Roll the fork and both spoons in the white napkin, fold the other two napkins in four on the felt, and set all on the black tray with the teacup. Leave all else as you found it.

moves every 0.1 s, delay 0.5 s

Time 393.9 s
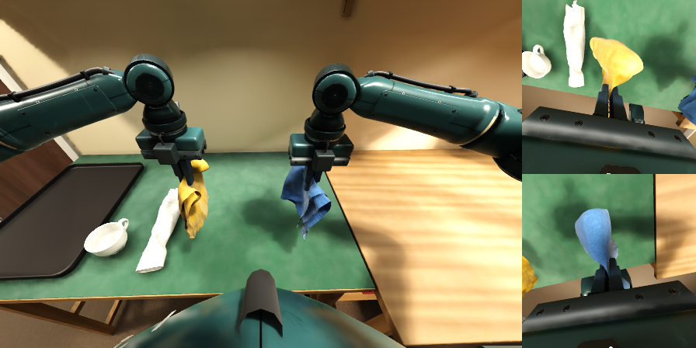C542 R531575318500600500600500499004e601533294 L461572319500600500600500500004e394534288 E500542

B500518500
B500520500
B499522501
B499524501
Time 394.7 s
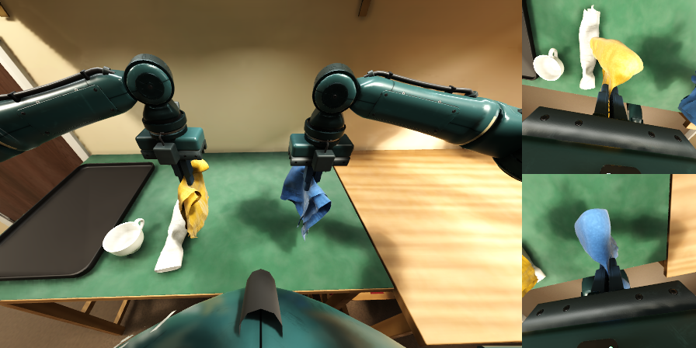C542 R531575318500600500600500499004e601533294 L461572319500600500600500500004e395534288 E500542

B499532500
B499534500
B499535501
B499536501
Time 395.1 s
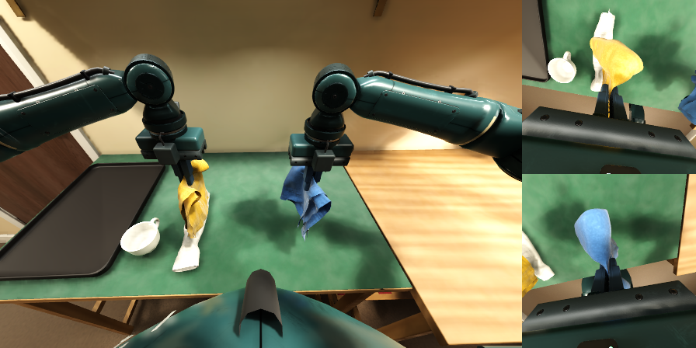C542 R531575318500600500600500499004e601533294 L461572319500600500600500500004e395534288 E500542

B500536500
B500537500
B499538500
B499539500
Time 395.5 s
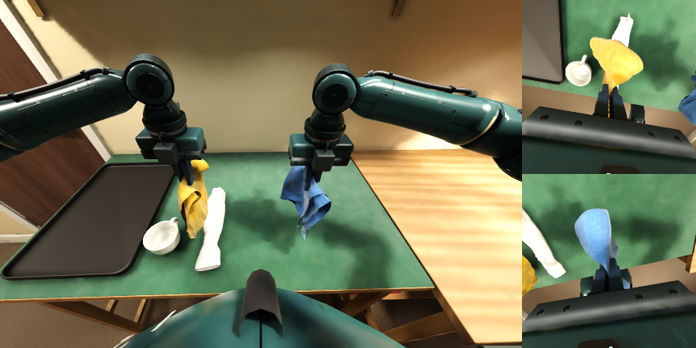C542 R531575318500600500600500499004e601533294 L461572319500600500600500500004e395534288 E500542

B499540501
B499540501
B499540500
B499539500
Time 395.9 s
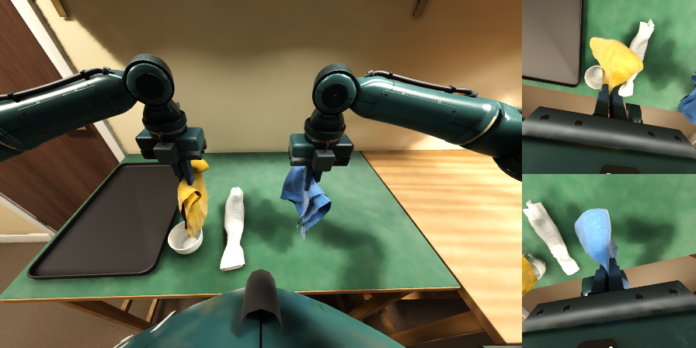C542 R531575318500600500600500499004e601533294 L461572319500600500600500500004e395534288 E500542

R500500500 B499539500
B499539500
B499539501
B499538501
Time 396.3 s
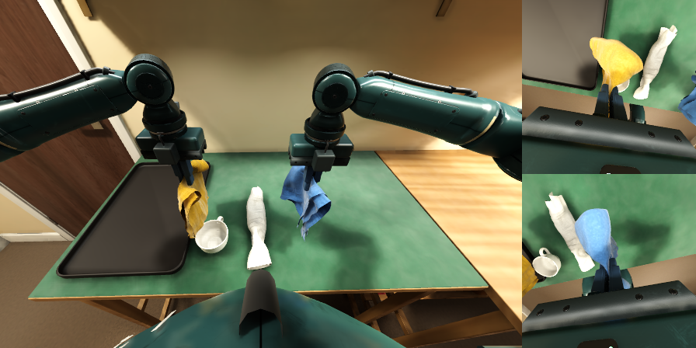C542 R531575318500600500600500499004e601533294 L461572319500600500600500500004e395534288 E500542

B499537500
B499536500
B499535500
B500535500
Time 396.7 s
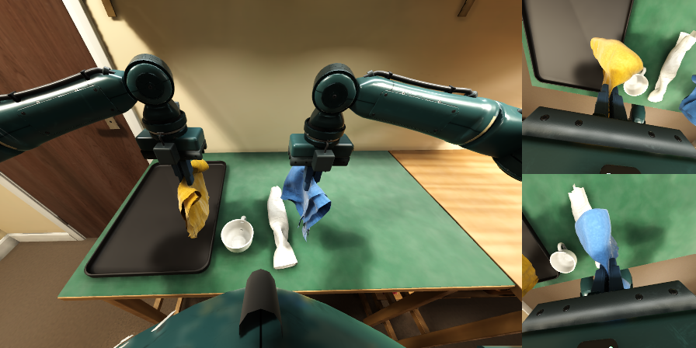C542 R531575318500600500600500499004e601533294 L461572319500600500600500500004e395534288 E500542

B500533500
B499532501
B499530501
B499528500
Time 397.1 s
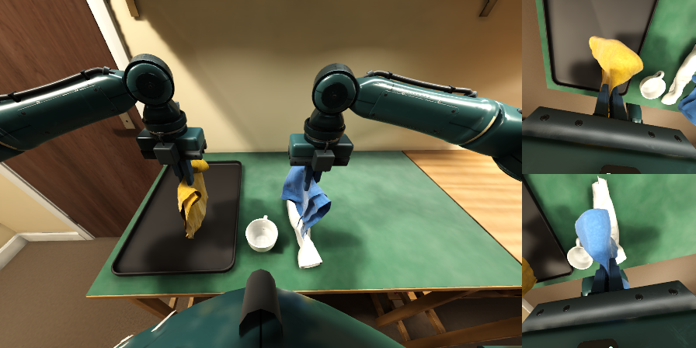C542 R531575318500600500600500499004e601533294 L461572319500600500600500500004e395534288 E500542

B499526500
B500525500
B500523500
B499522500
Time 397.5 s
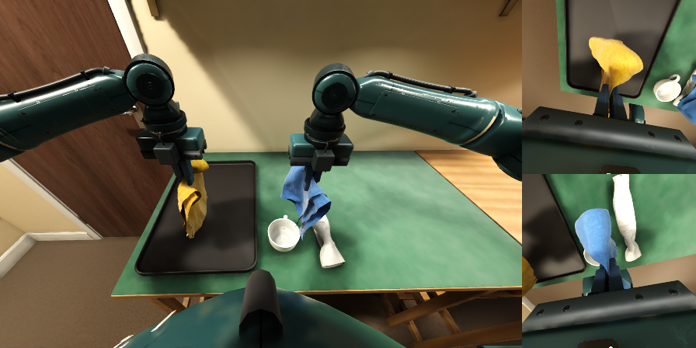C542 R531575318500600500600500499004e601533294 L461572319500600500600500500004e395534288 E500542

B499519500
B500517500
B500515501
B500513501
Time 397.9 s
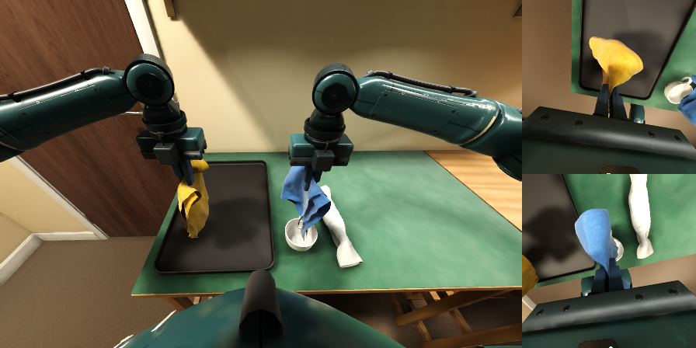C542 R531575318500600500600500499004e601533294 L461572319500600500600500500004e395534288 E500542

B500510500
B500508500
B500506500
hold
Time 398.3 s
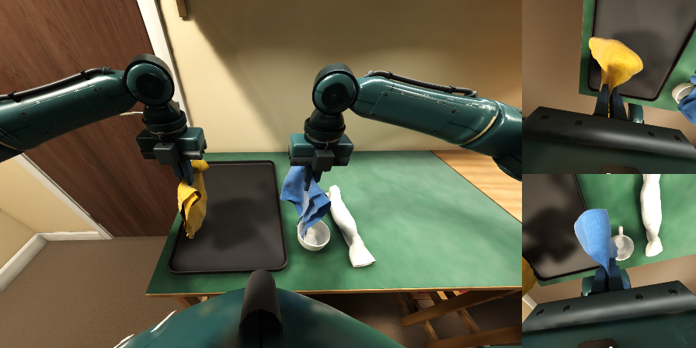C542 R531575318500600500600500499004e601533294 L461572319500600500600500500004e395534288 E500542

hold
hold
hold
hold
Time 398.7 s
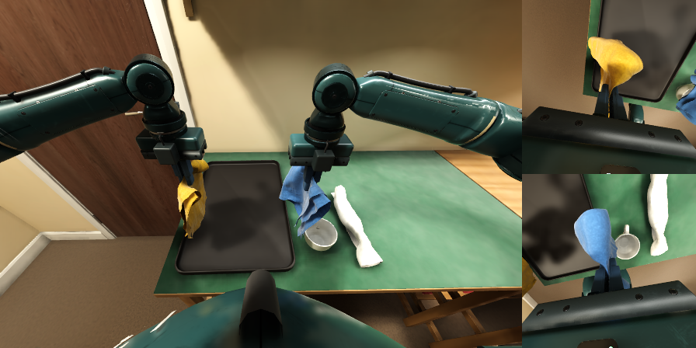C542 R531575318500600500600500499004e601533294 L461572319500600500600500500004e395534288 E500542

hold
hold
hold
hold
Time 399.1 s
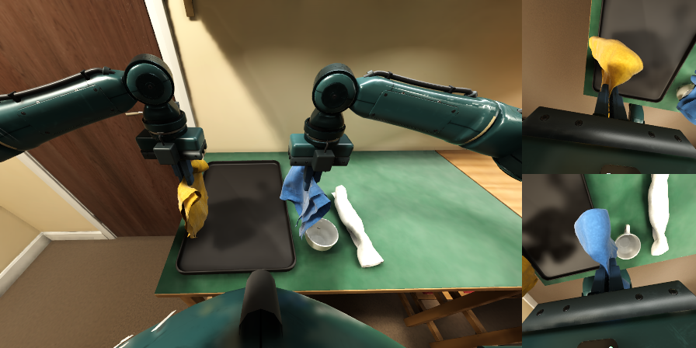C542 R531575318500600500600500499004e601533294 L461572319500600500600500500004e395534288 E500542

hold
hold
hold
hold
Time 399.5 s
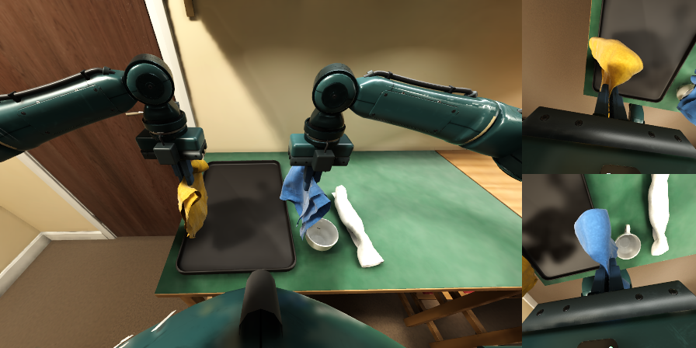C542 R531575318500600500600500499004e601533294 L461572319500600500600500500004e395534288 E500542

hold
hold
hold
L499501504
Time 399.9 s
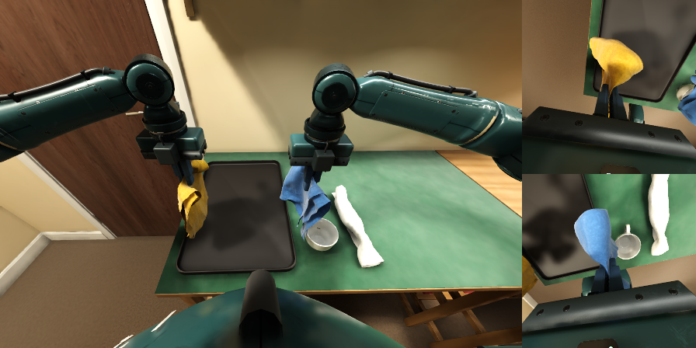C542 R531575318500600500600500499004e601533294 L461572319500600500600500500004e395534288 E500542

L498502509
L497503515
L496503521
L495505527501500500500
L494507532
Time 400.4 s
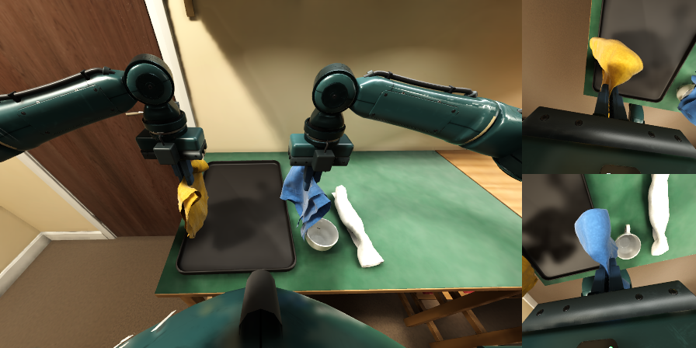C542 R531575318500600500600500499004e601533294 L461572319500600500600500500004e395534288 E500542

L492508535
L492508537501501500500
L492508538
L493509538
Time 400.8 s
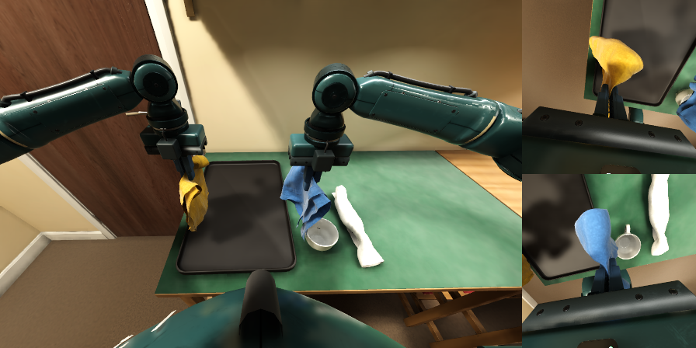C542 R531575318500600500600500499004e601533294 L459574327500600500600500500004e397535290 E500542

L493509536502500500500e515499509
L493510534e516499510
L494509530
L496510525502500500500
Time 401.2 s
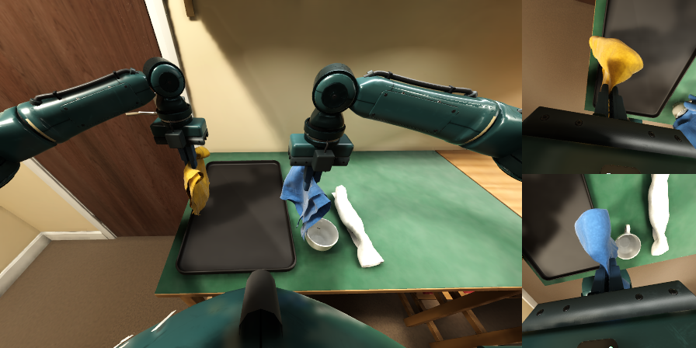C542 R531575318500600500600500499004e601533294 L456577343500600501600500499004e402537294 E500542

L497511518
L498510512
L500511506501501501500
L501511502
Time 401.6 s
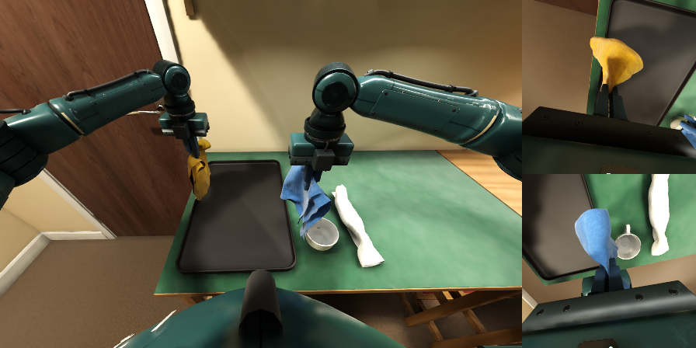C542 R531576318500600500600500499004e601533294 L453583359500600502600500499004e410538298 E500542

L503512501501500502500
L504513501501500502500
L505514501501500503500
L506514500501500503500
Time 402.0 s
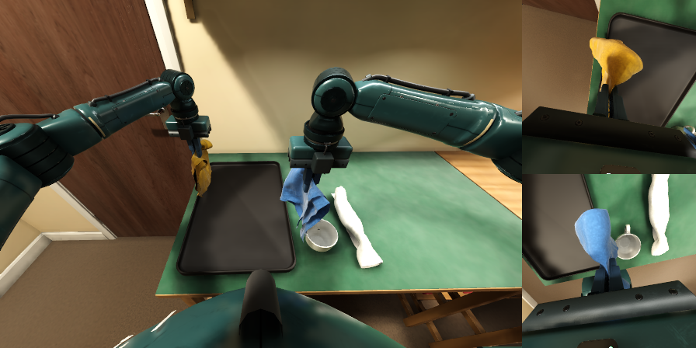C542 R531576318500600500600500499004e601533294 L452588366500600503600500499004e414540300 E500542

L508513500501500503500
L510512500501500503500
L514513500501500504500
L516513500501500504500
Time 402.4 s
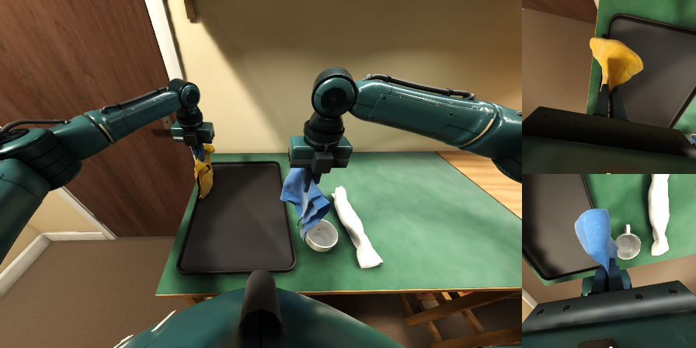C542 R531576318500600500600500499004e601533294 L454594366496600505600504498004e415543300 E500542

L517513500501500504500
L517513500501500504500
L517513500501500504500
L516513500502500504500
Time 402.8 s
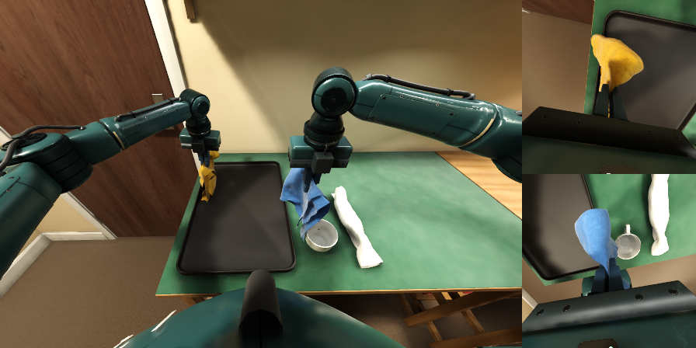C542 R531576318500600500600500499004e601533294 L458599366492599506600508498004e419545302 E500542

L516513500502500504500e516501504
L516513500502501505500
L515512500502501505500
L514511500501500504500
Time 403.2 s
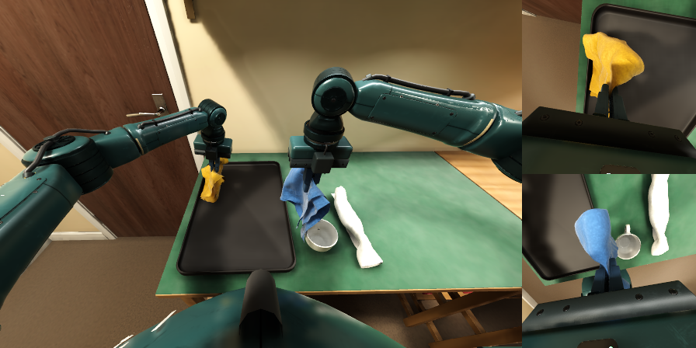C542 R531576318500600500600500499004e601533294 L465605366486599507599514498004e427547304 E500542

L512511500501500504500
L513512500501501504500
L513511500501500505500
L512511500501500505500
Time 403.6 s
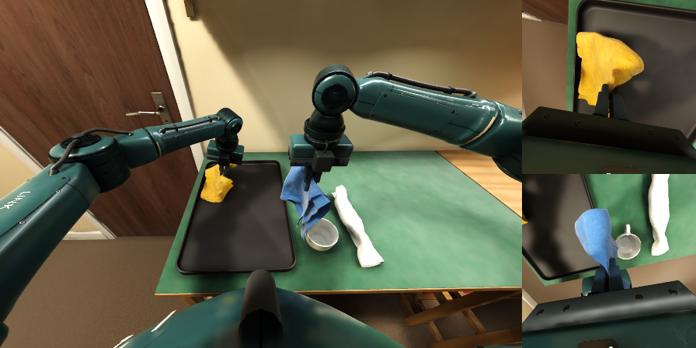C542 R531575318500600500600500499004e601533294 L472610366479597510598521498004e434548305 E500542

L511510500501500504500
L509509501501500503500
L507506500501500502500
L505504500500500502500
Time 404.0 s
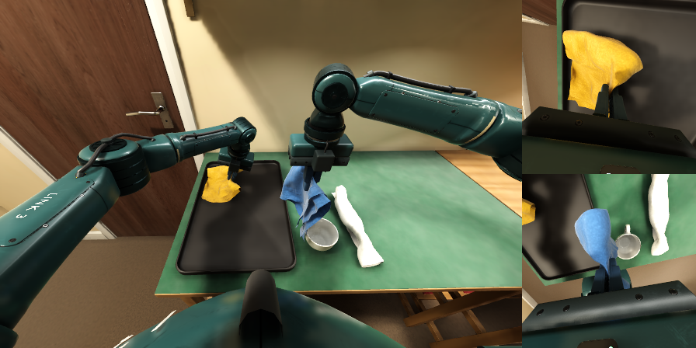C542 R531575318500600500600500499004e601533294 L478615366473596512596528498004e443550306 E500542

hold
hold
hold
L500500500
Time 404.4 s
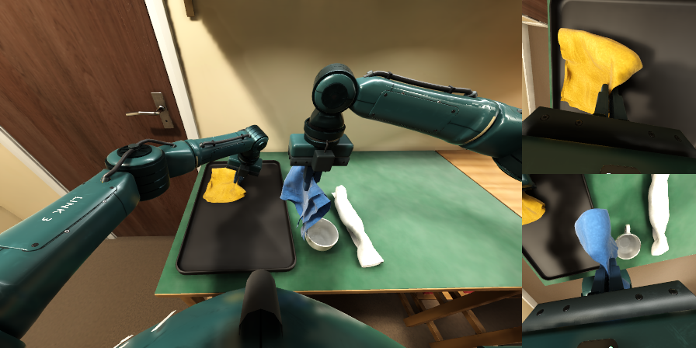C542 R531575318500600500600500499004e601533294 L482620366467594513594533499004e451553305 E500542

hold
hold
L501500500500500500510
L502500500500500500516
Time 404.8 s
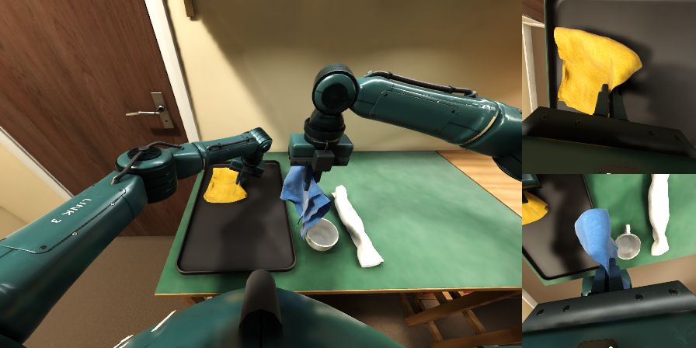C542 R531575318500600500600500499004e601533294 L483620366466593512594534499004e452553305 E500542

L503500500
L504500500
L505500500501501499500
L507500500
L509499500502500498500
L511498499502500498500
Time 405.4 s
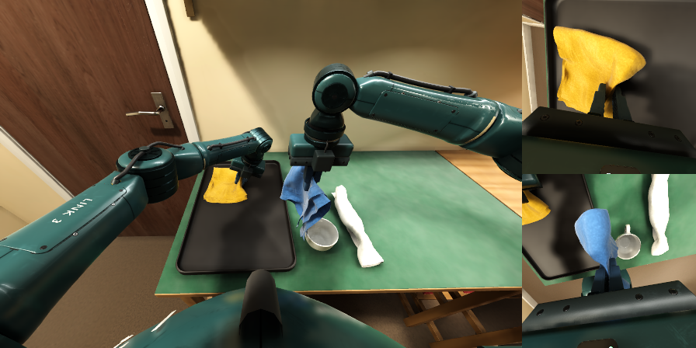C542 R531575318500600500600500499004e601533294 L484620366466593512594534499020e453553305 E500542

L511497500502501497500
L512497500502501496500
L509496500502500496500
L506495500501500496500
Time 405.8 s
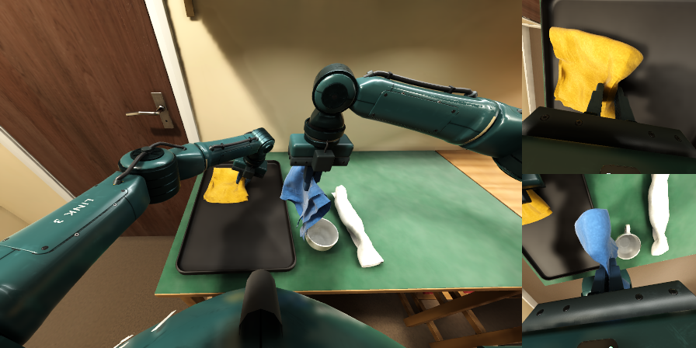C542 R531575318500600500600500499004e601533294 L487620366467594514594533499020e454553305 E500542

L503493499500501496500
L501489499500501495500
L500484497499500493500
L500480496499500493500
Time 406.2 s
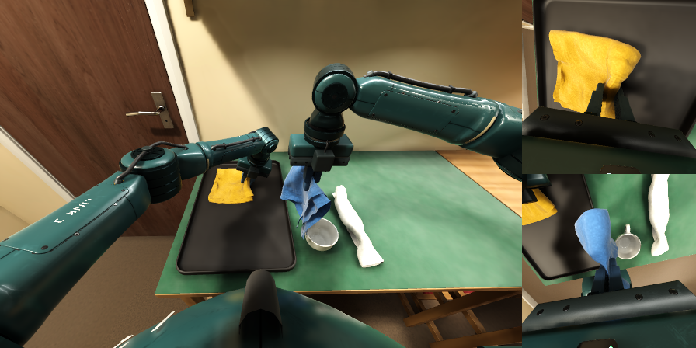C542 R531575318500600500600500499004e601533294 L492619366472595517596528499020e454553305 E500542

L500479496499500493500
L500480496499500493500
L500484497499499495500e488492500
L500489498499499497500e493492500
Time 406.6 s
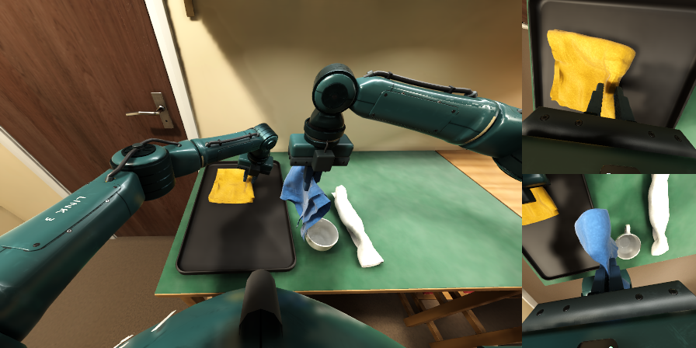C542 R531575318500600500600500499004e601533294 L493615365479596518598521498020e448550306 E500542

hold
L500499500500500499500
hold
hold
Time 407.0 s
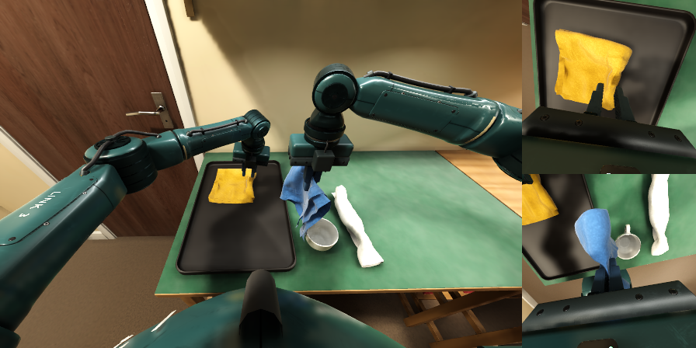C542 R531575318500600500600500499004e601533294 L493606364490598516599511498020e441547306 E500542

L497499499500500500505
L492498498499500500510
L485496496
L479495493499500499505
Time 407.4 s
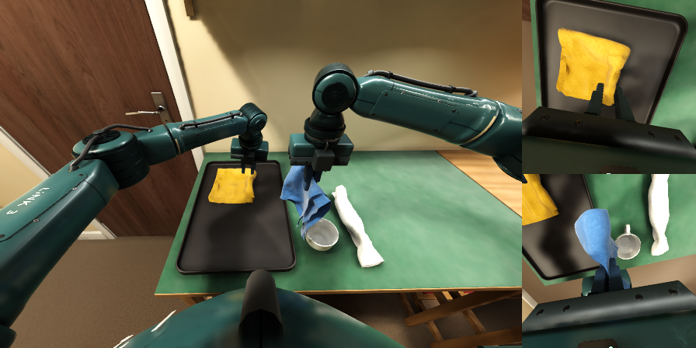C542 R531575318500600500600500499004e601533294 L493603363492598516600509499020e440546306 E500542

L473493491498500499500
L467492490498500499505
L463490488498500499500
L459489487497500499505
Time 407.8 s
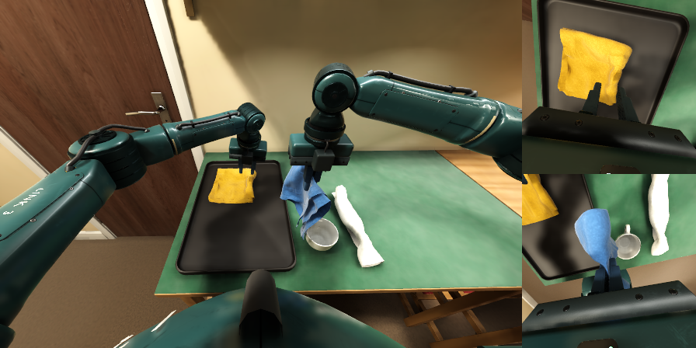C542 R531575318500600500600500499004e601533294 L490603363492598515600508499030e436545306 E500542

L456489486496500499500
L454488485496500499505e460492481
L453487485497500498500
L452487485497500498505
